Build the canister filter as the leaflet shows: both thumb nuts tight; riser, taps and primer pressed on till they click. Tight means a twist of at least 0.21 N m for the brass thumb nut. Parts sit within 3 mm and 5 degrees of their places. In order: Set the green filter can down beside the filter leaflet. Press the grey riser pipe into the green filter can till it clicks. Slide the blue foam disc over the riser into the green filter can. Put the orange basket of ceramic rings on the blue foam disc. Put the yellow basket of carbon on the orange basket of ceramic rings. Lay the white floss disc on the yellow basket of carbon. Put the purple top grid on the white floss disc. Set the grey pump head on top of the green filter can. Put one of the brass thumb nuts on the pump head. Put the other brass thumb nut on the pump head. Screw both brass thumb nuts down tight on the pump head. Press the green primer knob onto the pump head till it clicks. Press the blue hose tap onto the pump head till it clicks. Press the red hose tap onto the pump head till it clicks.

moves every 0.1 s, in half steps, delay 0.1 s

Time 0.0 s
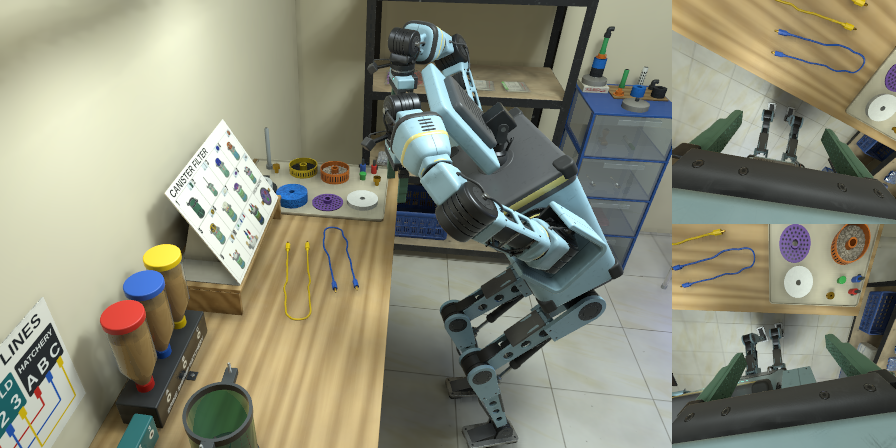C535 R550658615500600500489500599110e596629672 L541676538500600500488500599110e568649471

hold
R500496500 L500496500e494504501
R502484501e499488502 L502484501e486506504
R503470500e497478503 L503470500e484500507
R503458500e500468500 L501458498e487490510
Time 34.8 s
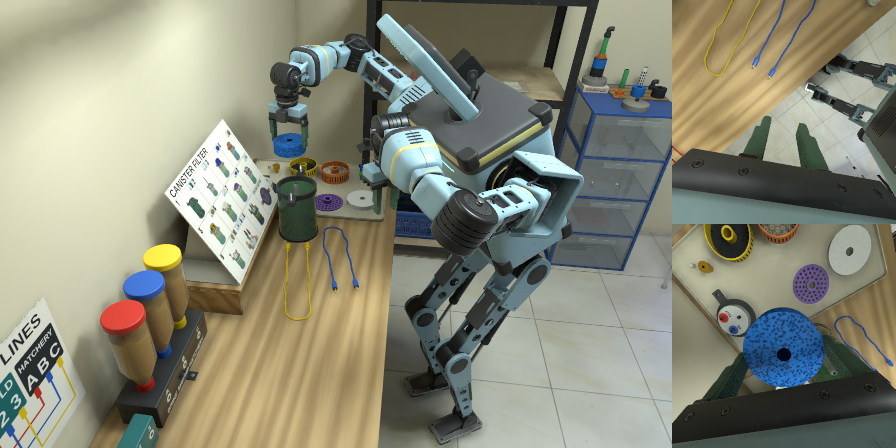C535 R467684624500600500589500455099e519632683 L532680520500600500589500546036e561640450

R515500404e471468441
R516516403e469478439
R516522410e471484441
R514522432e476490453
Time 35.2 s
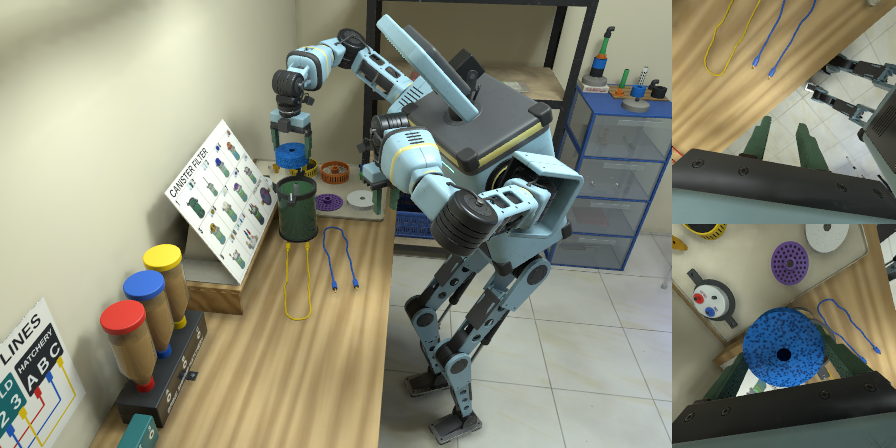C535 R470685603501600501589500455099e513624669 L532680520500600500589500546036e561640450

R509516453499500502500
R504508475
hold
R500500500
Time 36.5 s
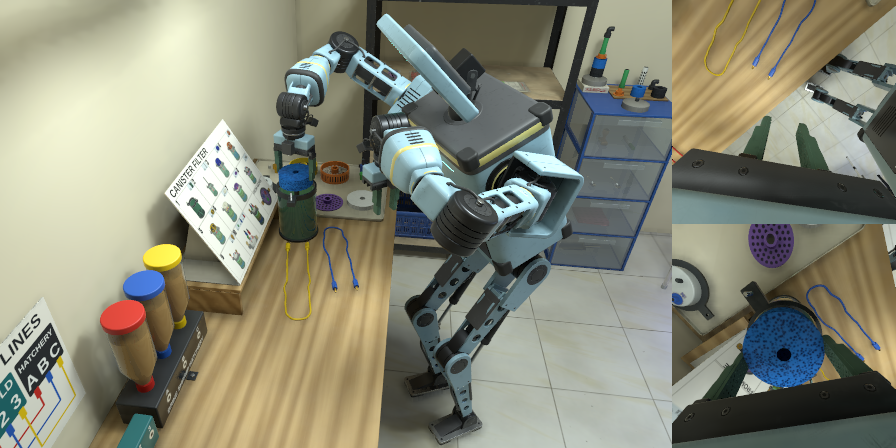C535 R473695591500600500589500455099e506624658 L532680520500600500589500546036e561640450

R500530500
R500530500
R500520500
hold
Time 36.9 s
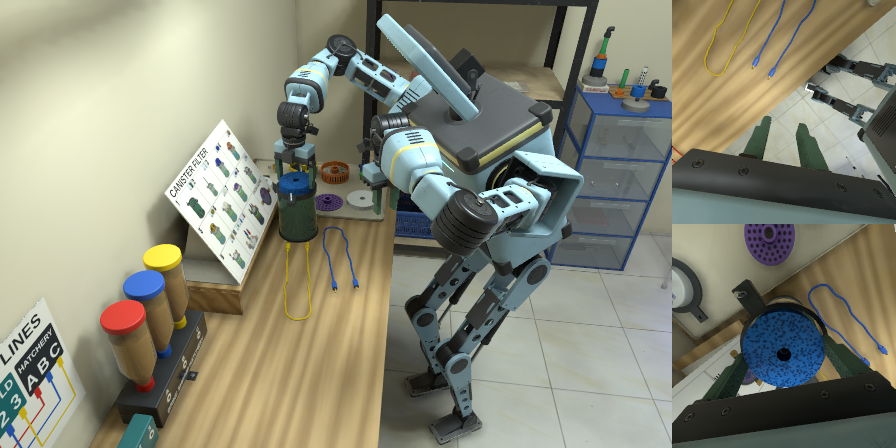C535 R473702591500600500589500455099e505626658 L532680520500600500589500546036e561640450

hold
R500500500500500500511
hold
hold
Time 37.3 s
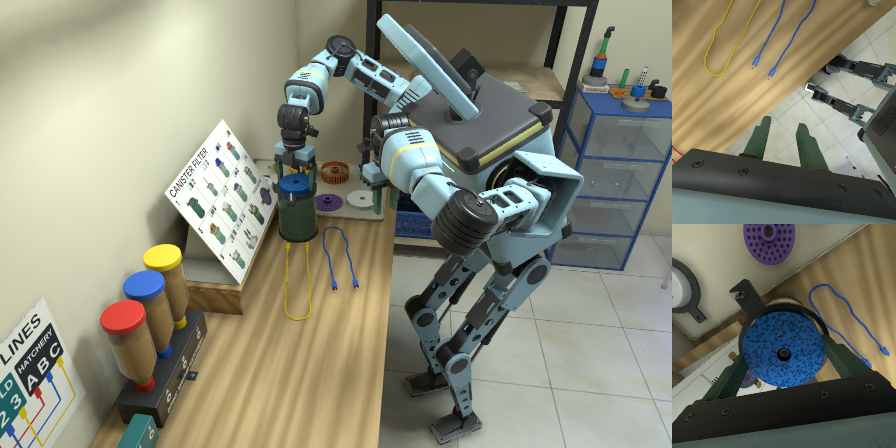C535 R473703591500600500589500455102e505626658 L532680520500600500589500546036e561640450

R500500500
R500496500
R500480500e502502507
R500464500e506494505
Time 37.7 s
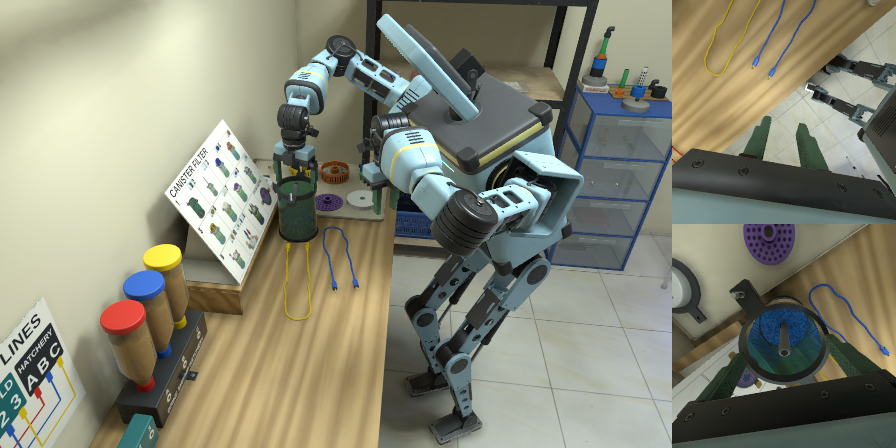C535 R473703591500600500589500455110e505626658 L532680520500600500589500546036e561640450

R500460500
R500462500
R500480500
R500494500
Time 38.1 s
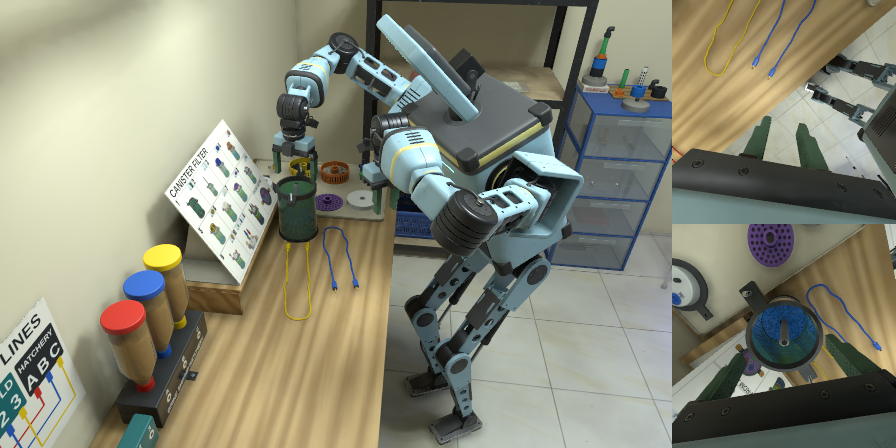C535 R473695591500600500589500455110e506624659 L532680520500600500589500546036e561640450

hold
hold
R508492522500500500460
R517482547500500500460
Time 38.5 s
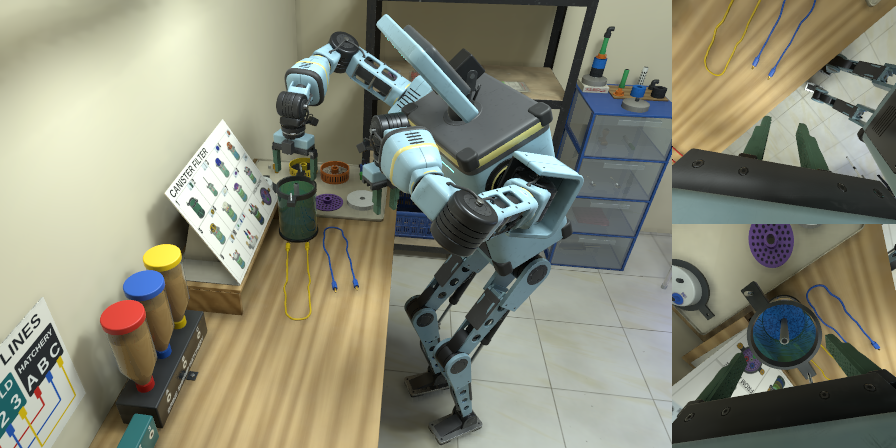C535 R473694591500600500589500455110e507624658 L532680520500600500589500546036e561640450

R525480571500500500460
R530484588500498500460
R533496596500498500473e549536593
R535508594501498498500e547550589
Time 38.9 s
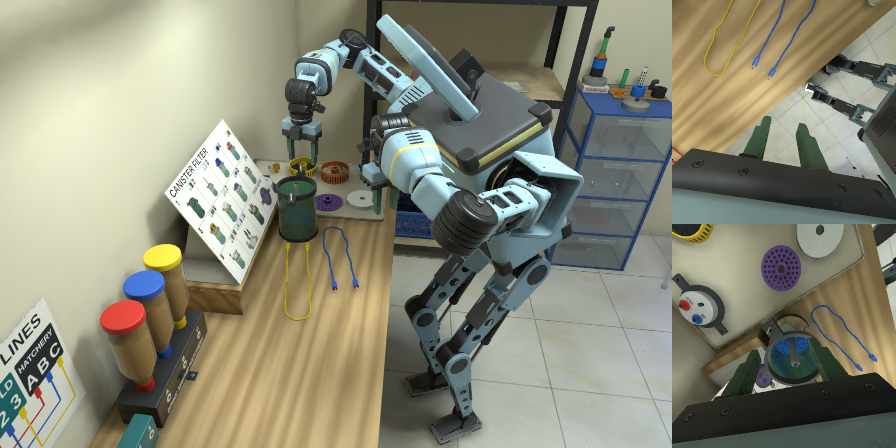C535 R478690608499600500590500456060e514625673 L532680520500600500589500546036e561640450

R533522593501498498500
R530530591500498500500
R531540589
R531544586501498498500
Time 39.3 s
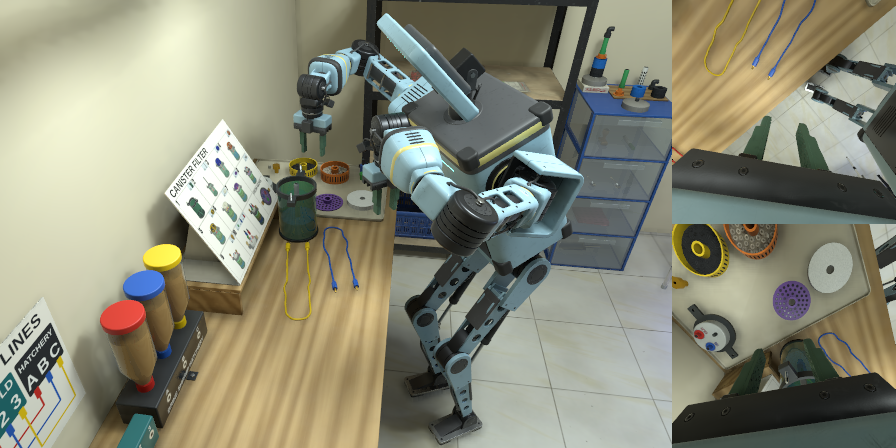C535 R486695628499600499590500457054e526638692 L532680520500600500589500546036e561640450

R529550585501496498500
R528554584
R527556581503498500500
R529560579503498500500
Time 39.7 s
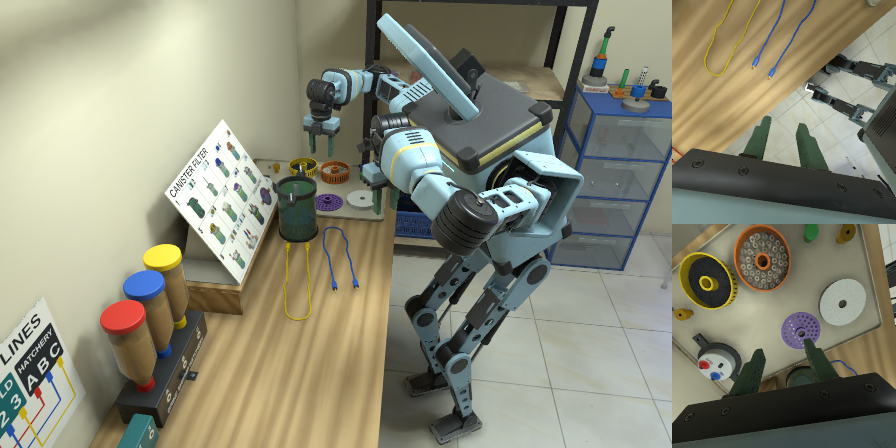C535 R492706647500600499591500459054e540662704 L532680520500600500589500546036e561640450

R527560578e577598510
R527562578503498500500e582562509
R527560578e584528511
R525556574e578514509
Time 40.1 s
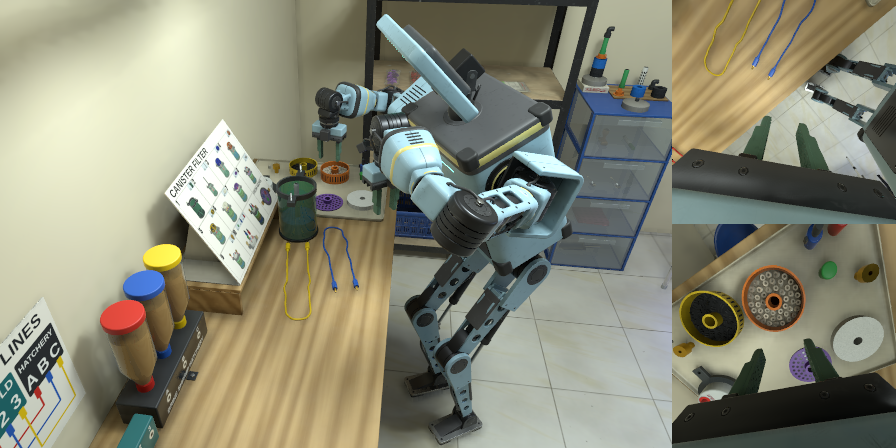C535 R498720663500600499592500460054e557684707 L532680520500600500589500546036e561640450

R519546559
R512530540
R505514519
R502504507500498500500
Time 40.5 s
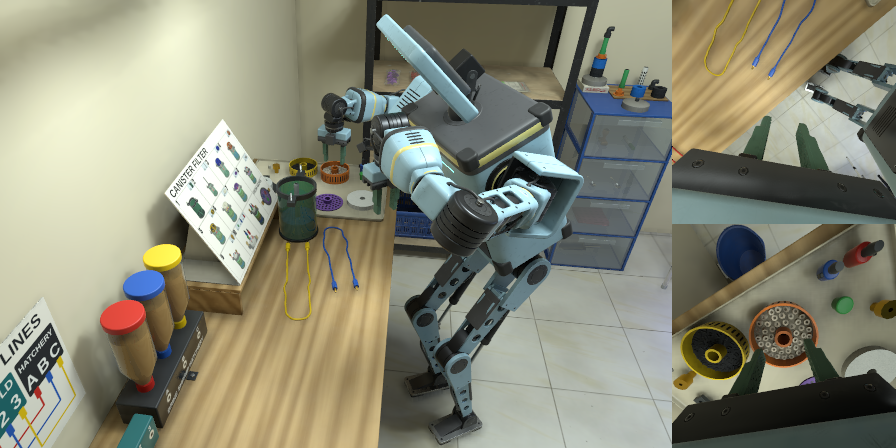C535 R502728674500600500592500460054e570688708 L532680520500600500589500546036e561640450

hold
R500500500
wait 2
R501518498
R503536500
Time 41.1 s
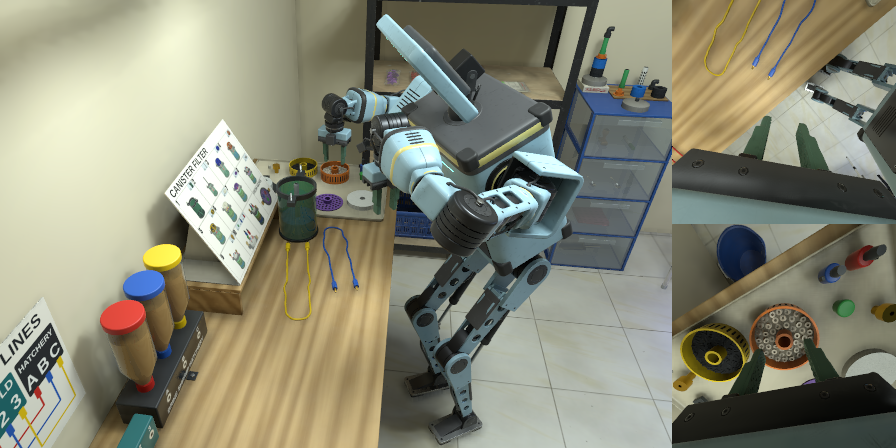C535 R502729675500600500592500461054e571688708 L532680520500600500589500546036e561640450

R502538501
R500532500
R500518500
R500506500
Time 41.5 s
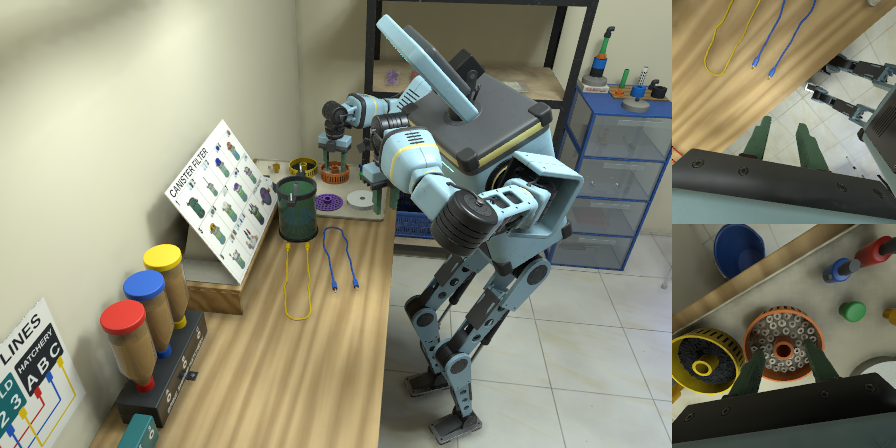C535 R502736675500600500592500461054e572689707 L532680520500600500589500546036e561640450

hold
R500500500500500500460
hold
hold
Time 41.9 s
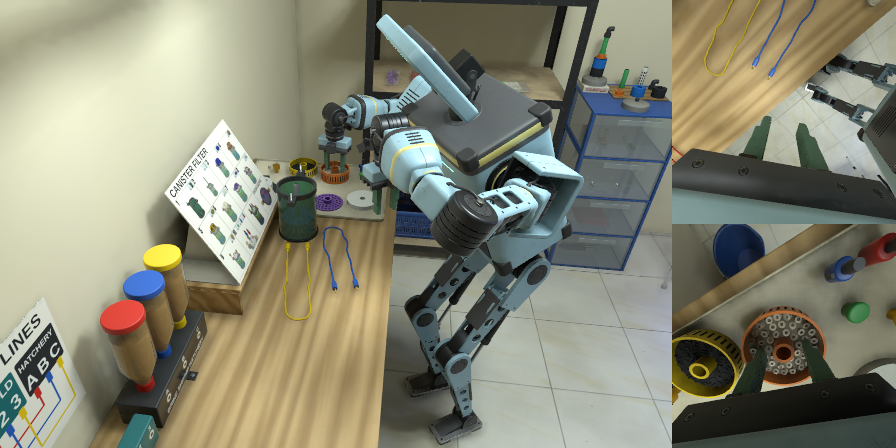C535 R502737675500600500592500461042e572689707 L532680520500600500589500546036e561640450

hold
hold
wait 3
R498474496
R496446489
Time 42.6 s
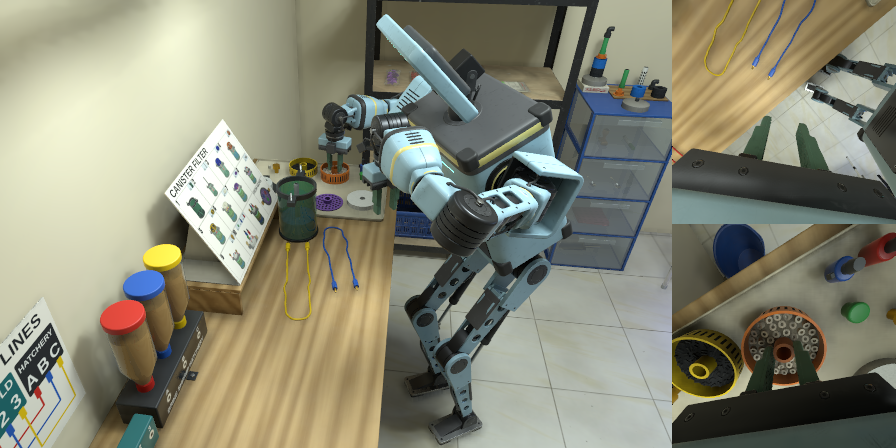C535 R502737675500600500592500461027e572689707 L532680520500600500589500546036e561640450

R490424474
R484412459
R480412448
R478414441
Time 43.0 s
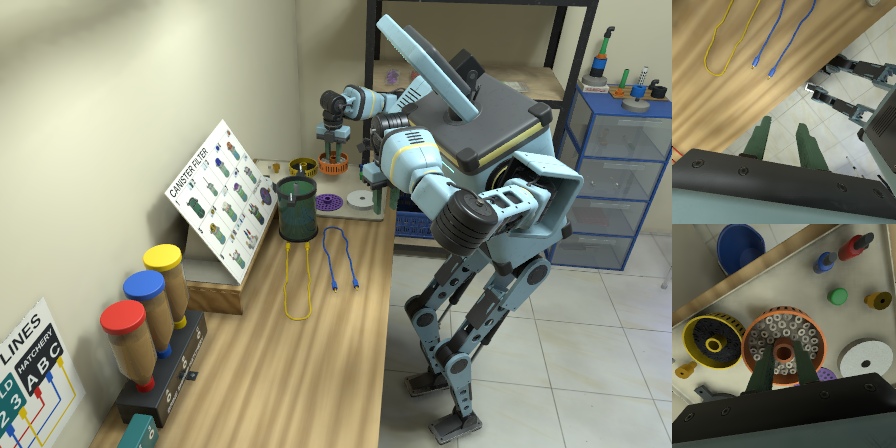C535 R500722669500600500592500461027e565685708 L532680520500600500589500546036e561640450

R476420437
R474422433
R474426430
R471428428
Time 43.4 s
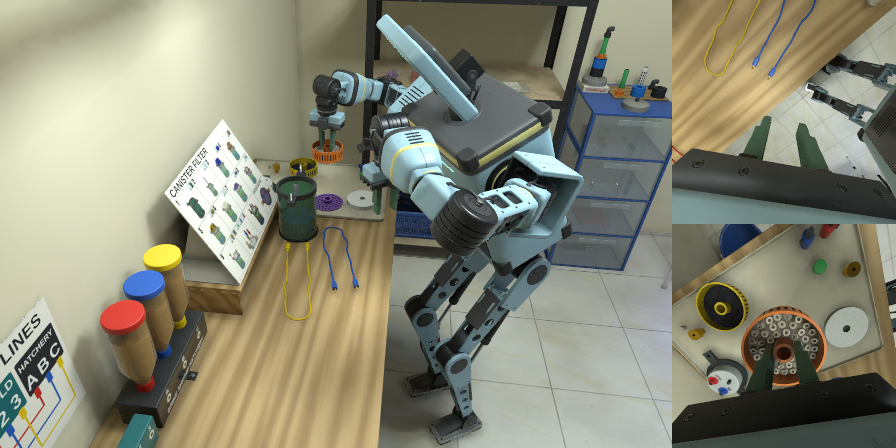C535 R495704656500600500592500461027e548672707 L532680520500600500589500546036e561640450

R469432424
R470438422
R470442419
R468448415e441424445
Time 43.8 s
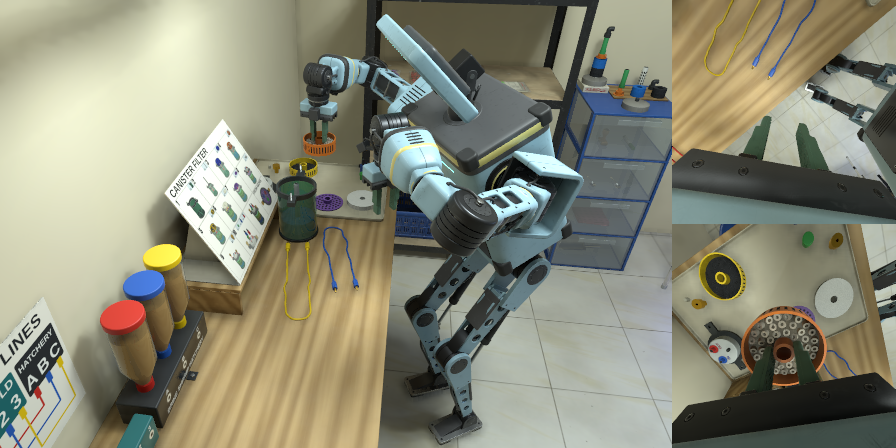C535 R489689639500600500592500461027e533652700 L532680520500600500589500546036e561640450

R466458411
R464468407
R463480406
R463494406
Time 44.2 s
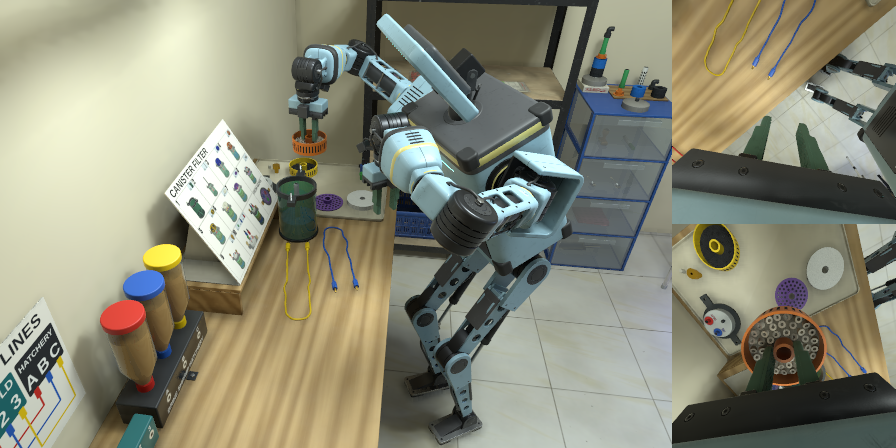C535 R481679620501600500592500461027e520635686 L532680520500600500589500546036e561640450

R466514408e450476422
R468530415
R475534439
R483528463
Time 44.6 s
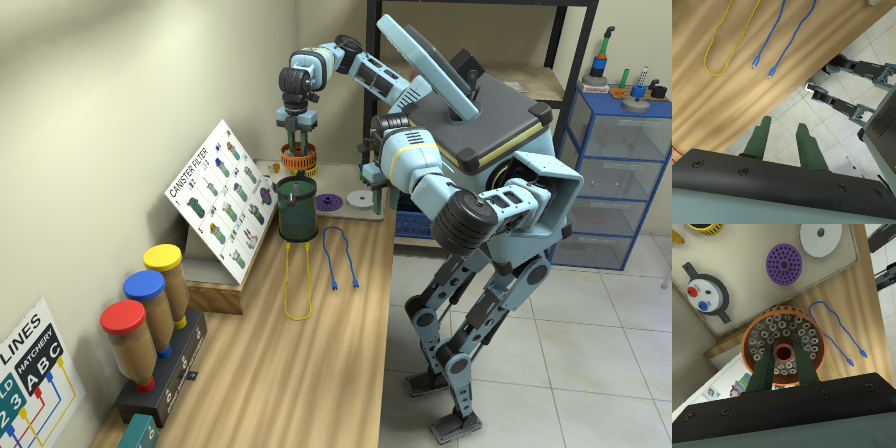C535 R475681602501600500592500461027e509629668 L532680520500600500589500546036e561640450

R494516485
R498506496
R499500502
hold
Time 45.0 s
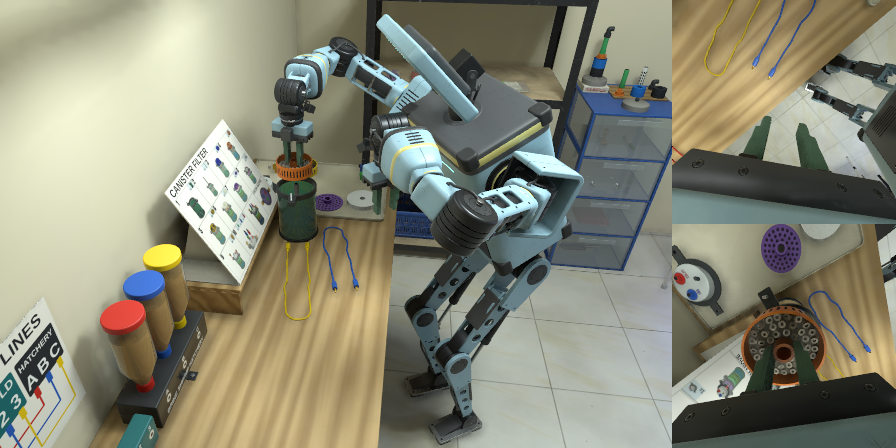C535 R472686594500600500592500461027e506629663 L532680520500600500589500546036e561640450

hold
hold
R506516487
R507534475
R506542479
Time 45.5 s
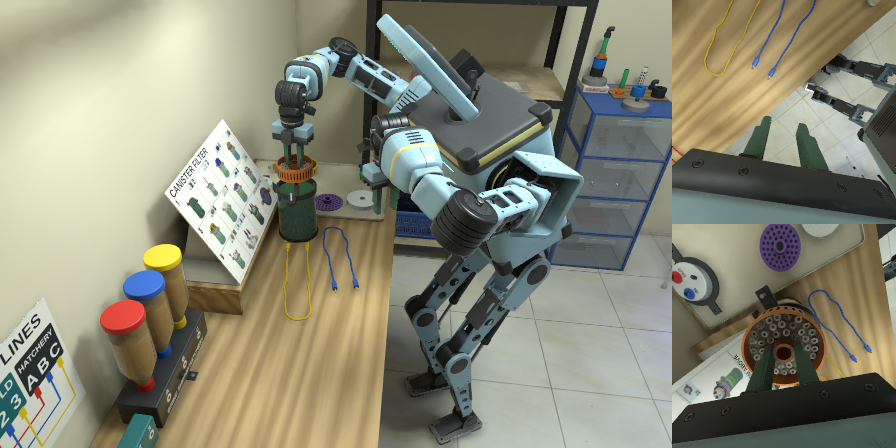C535 R472688592500600500592500461027e506629663 L532680520500600500589500546036e561640450

R502538491
R500536500e492518501
R502538501e492522504
R502554501
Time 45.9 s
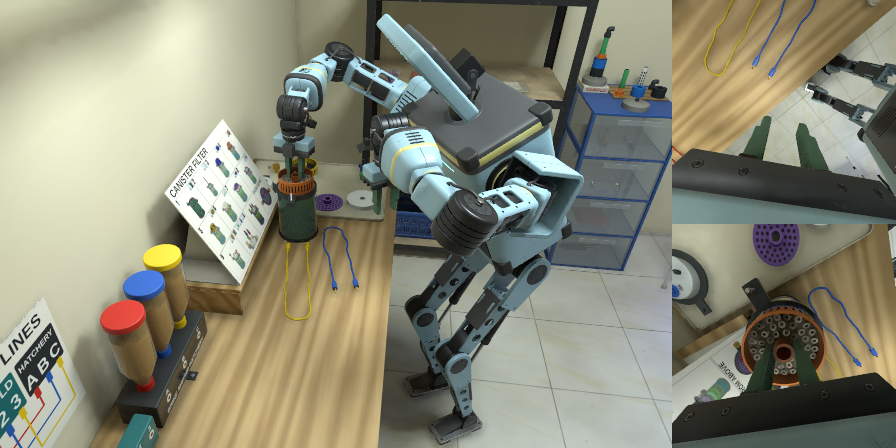C535 R473697590500600500592500461027e503632661 L532680520500600500589500546036e561640450

R500574500
R500584500
R500586500
R500568500e487534494
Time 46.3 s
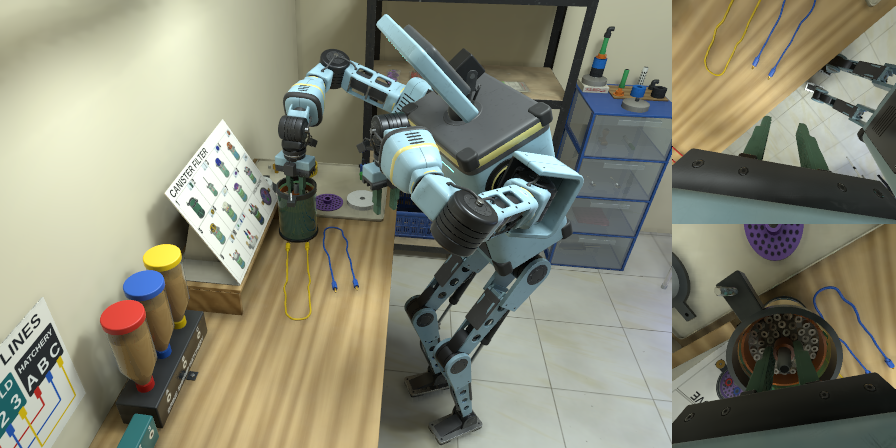C535 R473714591500600500592500461027e501637660 L532680520500600500589500546036e561640450

R503544500
R503522500
R500506500
hold
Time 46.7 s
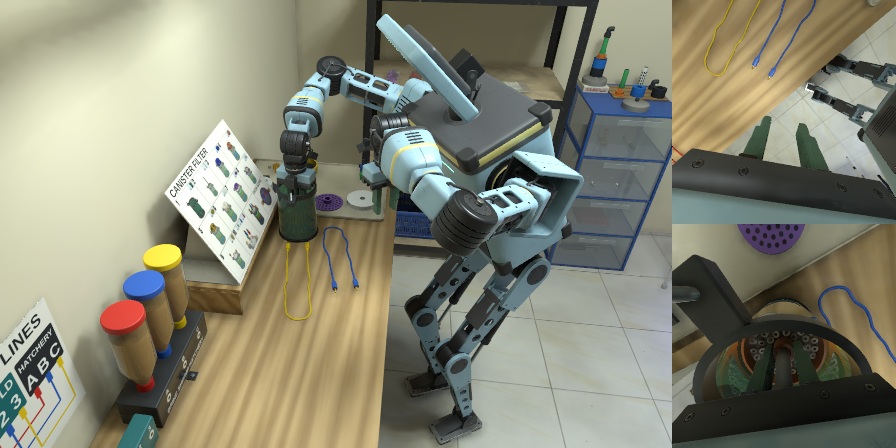C535 R473722590500600500592500461027e499642659 L532680520500600500589500546036e561640450

hold
R500500500500500500518
hold
hold
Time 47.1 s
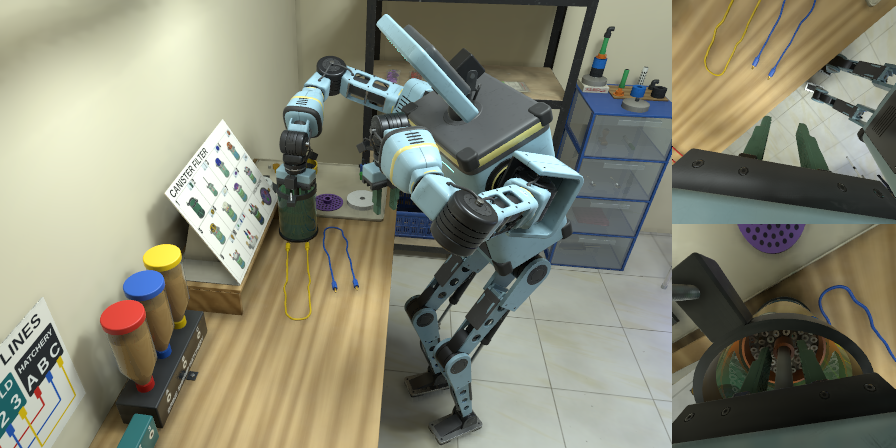C535 R473722590500600500592500461043e499642659 L532680520500600500589500546036e561640450

hold
R500496500
R500478500
R500458500
R500434500
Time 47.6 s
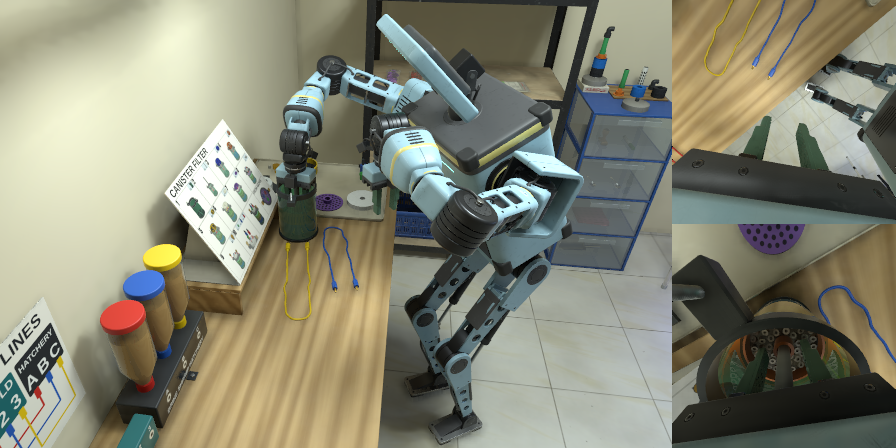C535 R473720590500600500592500461045e499642659 L532680520500600500589500546036e561640450

R500418500
R500414500e515468507
R500418500e513474506
R500440500
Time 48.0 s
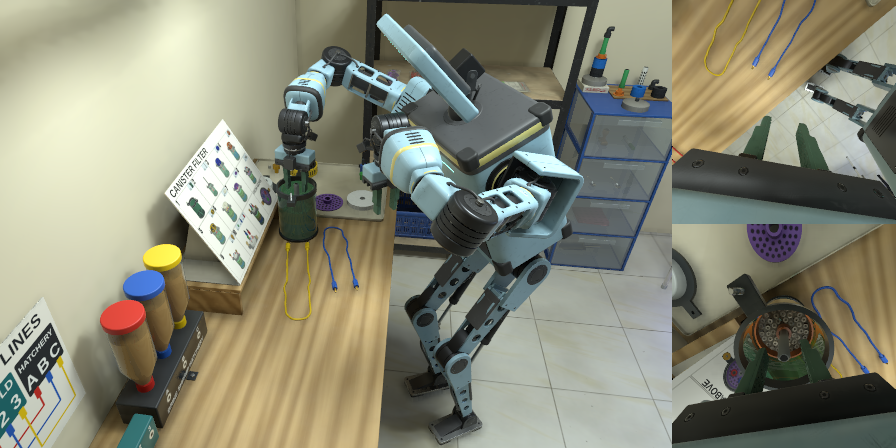C535 R473704590500600500592500461045e502635661 L532680520500600500589500546036e561640450

R500460500
R500478500
hold
hold
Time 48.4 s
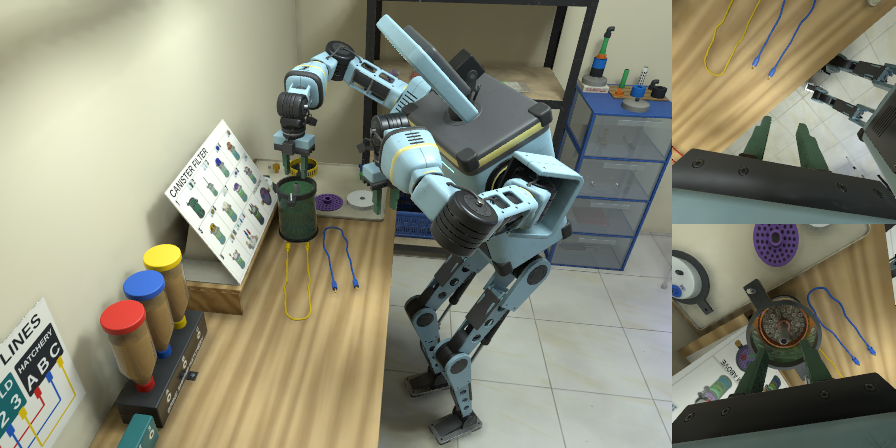C535 R473694590500600500592500461045e504631661 L532680520500600500589500546036e561640450

hold
R500490526500500500509
R499482556
R499480581
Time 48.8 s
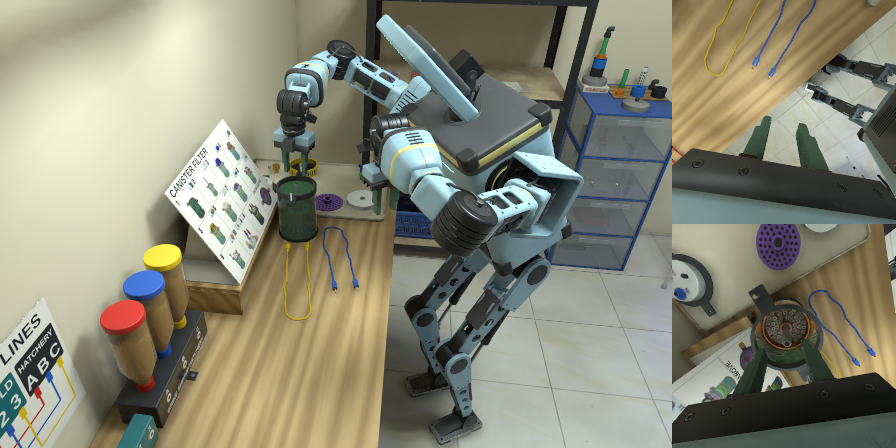C535 R473692594500600500592500461053e505631663 L532680520500600500589500546036e561641450

R500486600e539528580
R499498607
R498512608
R500522605
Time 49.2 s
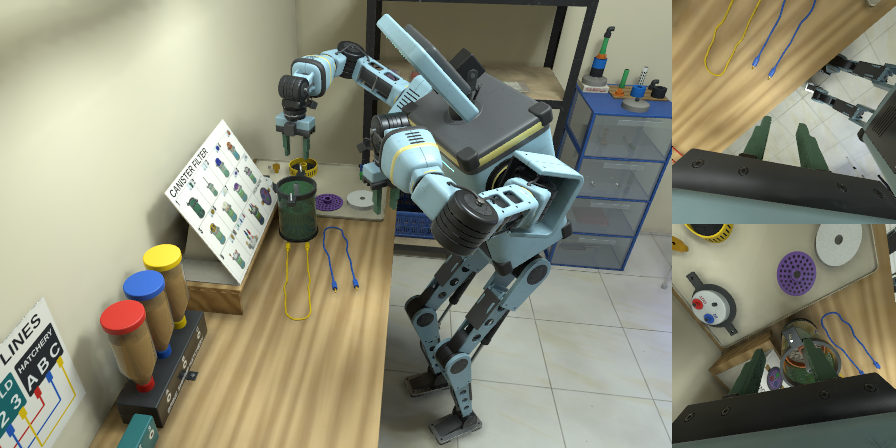C535 R472691616500600499592500461054e513636679 L532680520500600500589500546036e561640450

R501530604
R500540600
R499548597
R501552595
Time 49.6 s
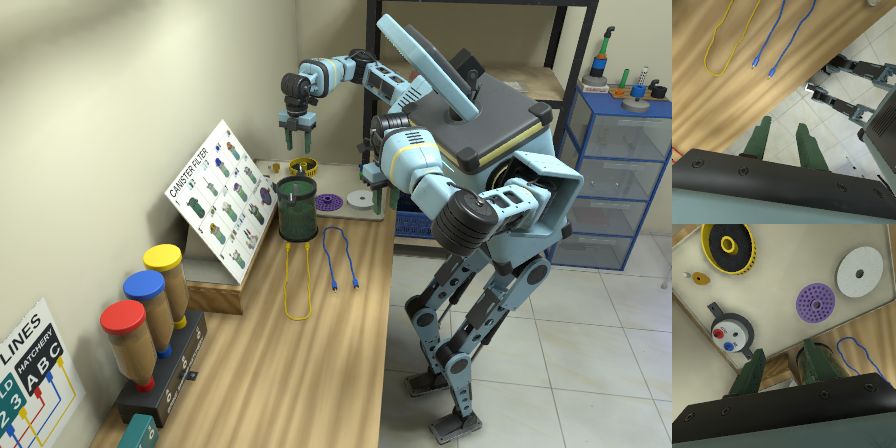C535 R472698638500600499592500461054e524646693 L532680520500600500589500546036e561640450

R500556592
R500558590
R500562590
R500564587
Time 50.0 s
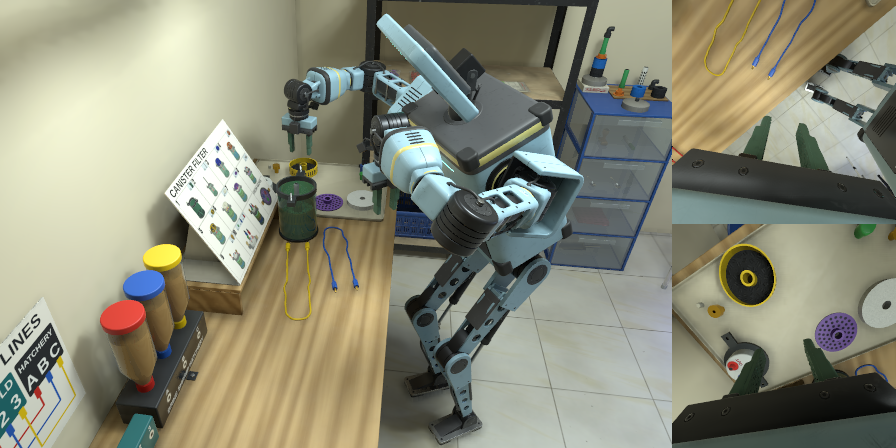C535 R472711659500600499592500461054e535658702 L532680520500600500589500546036e561640450

R500564587
R501562585
R500560580
R500548564
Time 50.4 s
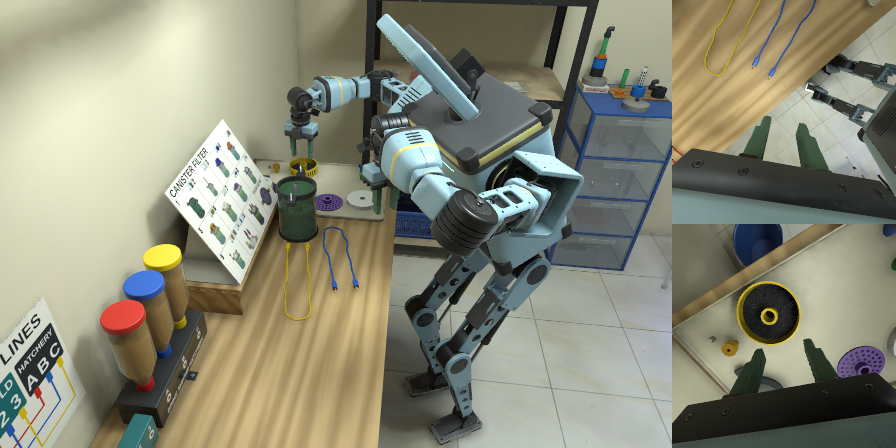C535 R472725678500600499592499461054e544668706 L532680520500600500589500546036e561640450

R501534544e513504506
R500516523
R501506506
hold
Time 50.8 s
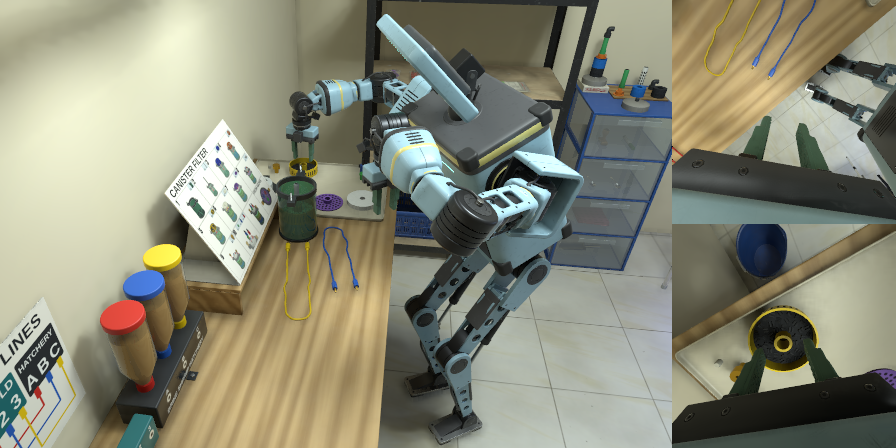C535 R472731686500600499592500461054e547670707 L532680520500600500589500546036e561640450

R500500500
hold
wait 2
R498516499
R497532500
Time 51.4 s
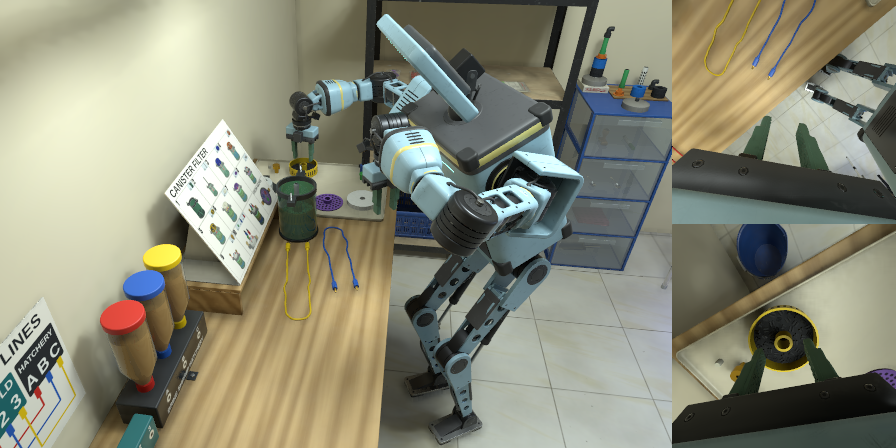C535 R472731686500600499592500461054e547670707 L532680520500600500589500546036e561640450

R499536502
R500530500
R501518498
hold
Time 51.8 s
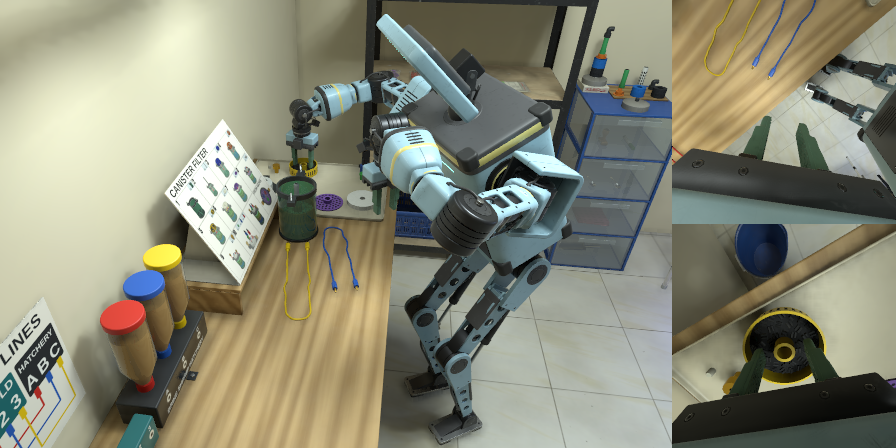C535 R472739686500600500592500461054e545669706 L532680520500600500589500546036e561640450

hold
R500500500500500500461
hold
hold
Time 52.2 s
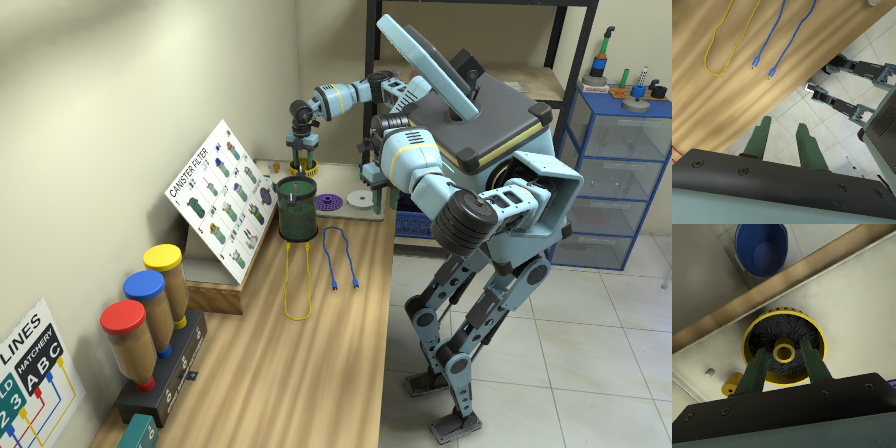C535 R472739686500600500592500461038e545669706 L532680520500600500589500546036e561640450

hold
hold
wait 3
R501474496
R500444487
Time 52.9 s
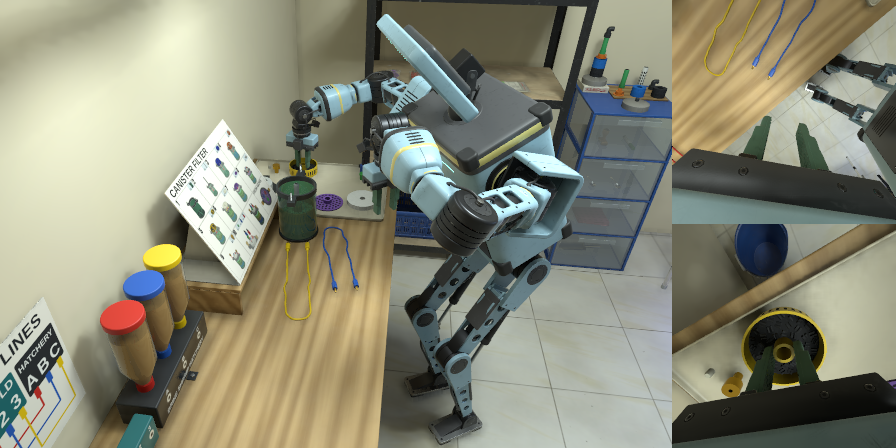C535 R472738686500600500592500461027e545669706 L532680520500600500589500546036e561640450

R498422468
R498412452
R498408439
R498412432
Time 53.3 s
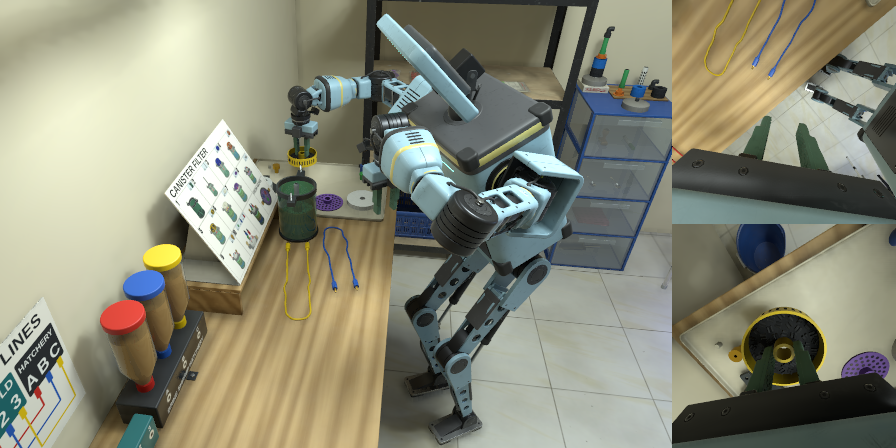C535 R472721678500600500592500461027e545668706 L532680520500600500589500546036e561640450

R499420428
R500424426
R499426422
R499430418
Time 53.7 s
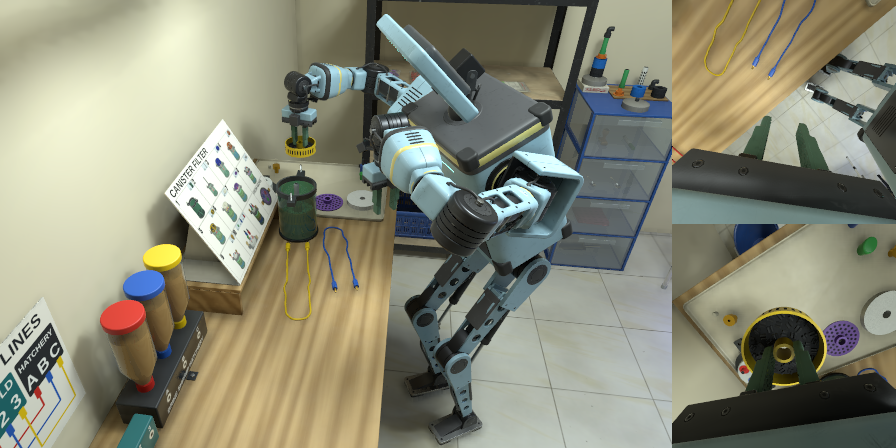C535 R472703662500600500592500461027e538661703 L532680520500600500589500546036e561640450

R499434412
R499438409e452448461
R499444409e454450458
R498452406
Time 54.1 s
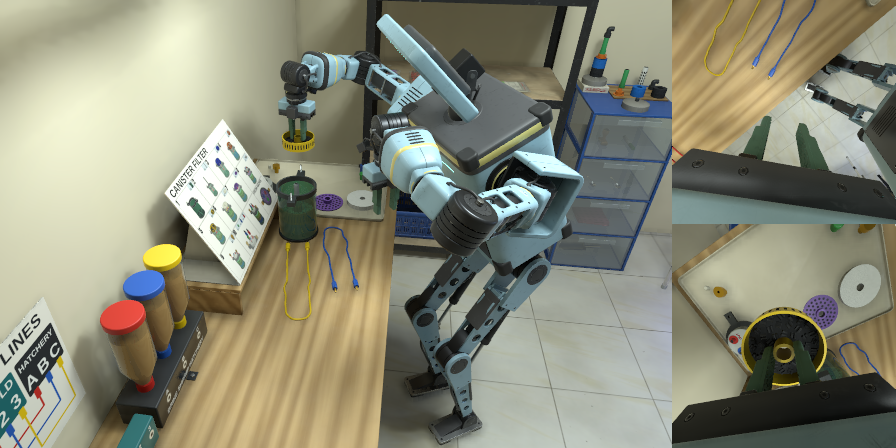C535 R472689642500600500592500461027e528649696 L532680520500600500589500546036e561640450

R498456401
R499468396
R501482393
R500496395e455468431
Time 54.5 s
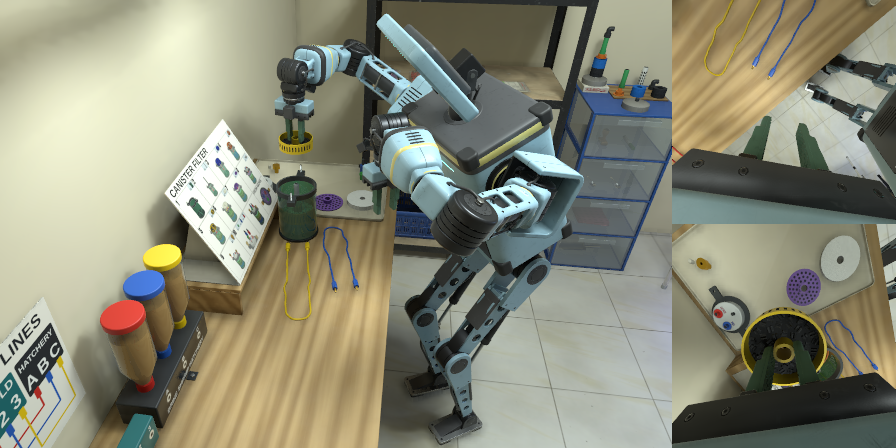C535 R472681620500600500592500461027e518636684 L532680520500600500589500546036e561640450

R499514396
R498530406
R499534430
R501530454
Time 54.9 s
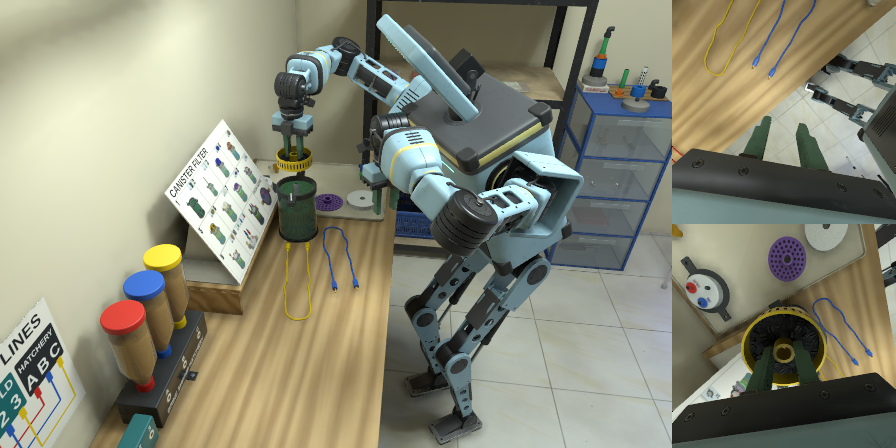C535 R471685598500600500592500461027e508630668 L532680520500600500589500546036e561640450

R501518480
R499506494
R500500500
hold
hold
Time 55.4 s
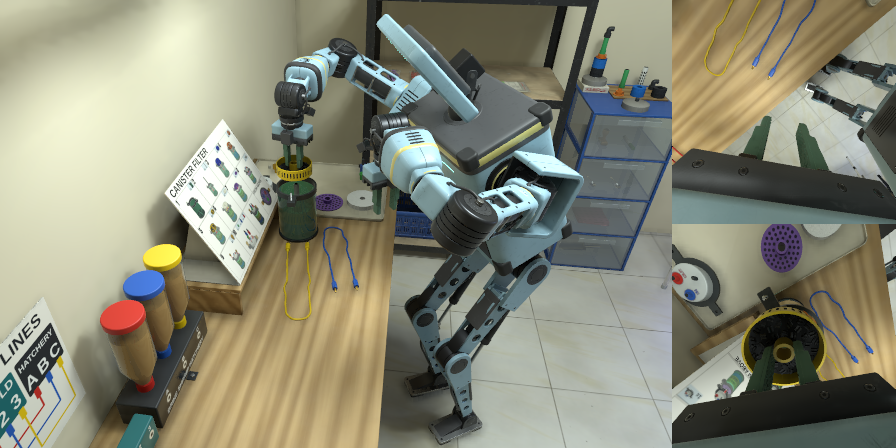C535 R472688594500600500592500461027e506630663 L532680520500600500589500546036e561640450

R504518485
R508534473
R506542479
R501538493e491516498
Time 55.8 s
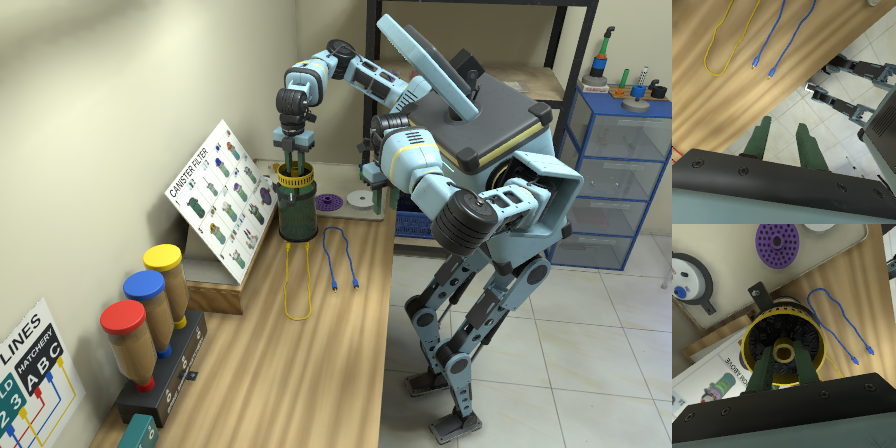C535 R473693591500600500592500461027e505630661 L532680520500600500589500546036e561640450

R500536500e492522504
R502538501
R502558501
R500572500
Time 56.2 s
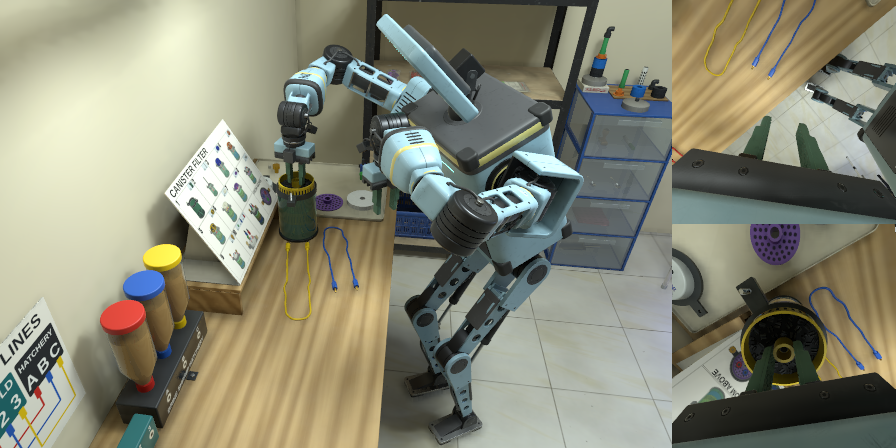C535 R473702590500600500592500461027e503634661 L532680520500600500589500546036e561640450

R500566500
R500548500
R500524500
hold
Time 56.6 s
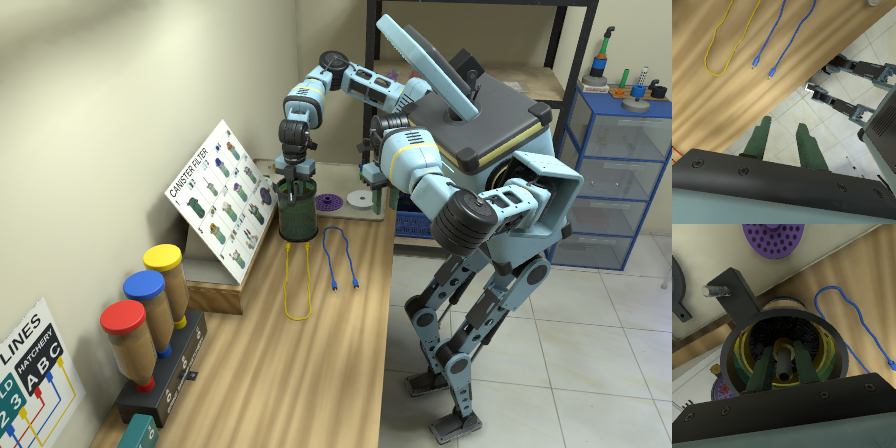C535 R473715590500600500592500461027e500639660 L532680520500600500589500546036e561640450

hold
hold
R500500500500500500518
hold
hold
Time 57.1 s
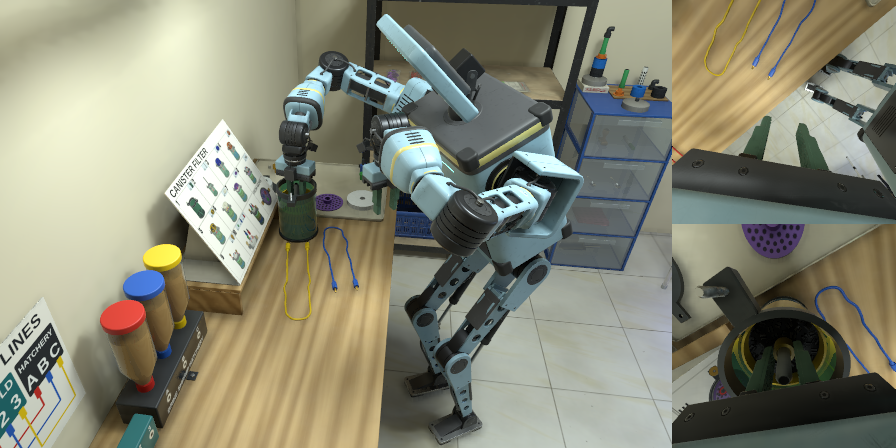C535 R473715590500600500592500461034e500639660 L532680520500600500589500546036e561640450

hold
R500488500
R500464500e507490508
R500438500e509482508
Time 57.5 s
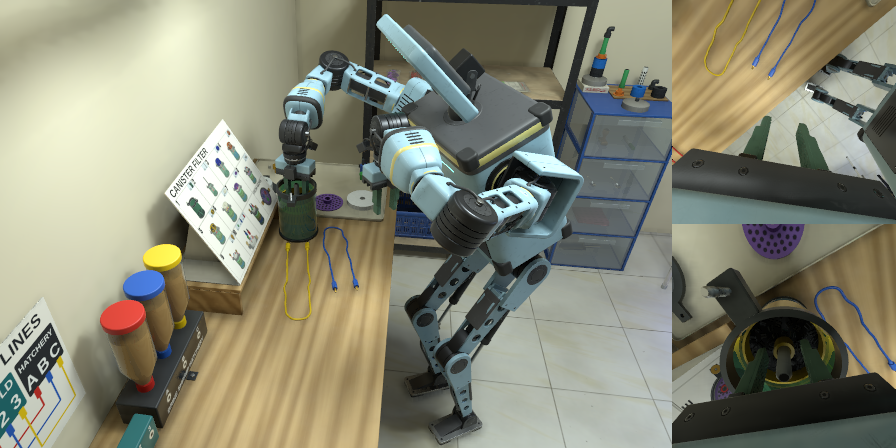C535 R473713590500600500592500461045e500638660 L532680520500600500589500546036e561640450

R500420500e513472506
R500422500e513470503
R500440500e510478500
R498462499
